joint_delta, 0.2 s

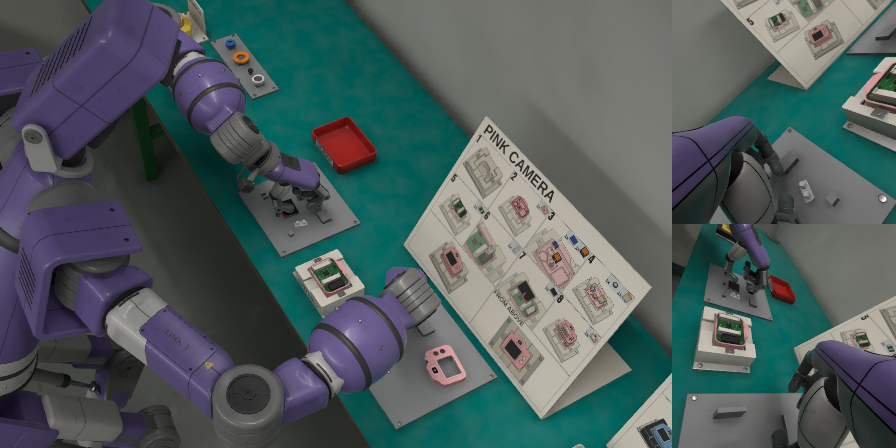R joints 104 73 -72 92 111 -62 -47, 521 -325 80, 0 1 -100, 53 85 1, 27, tips 16 18 106, 16 77 108, 6 43 74, -10 40 66. L joints 113 30 -96 117 42 -75 79, 497 -5 31, 0 0 -100, -96 28 0, 11, tips 18 -28 106, 18 -65 108, 6 -43 74, -10 -40 66. Torso joints 343. Base. Camera -6 -1117 1437, 30 57 -76, 89 -46 0

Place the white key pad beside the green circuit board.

R500500500500500500500499t500500500i500500500m500500500r500501499 L500495500499497490507499t500500500i500500500m500500500r500500500 B500500500
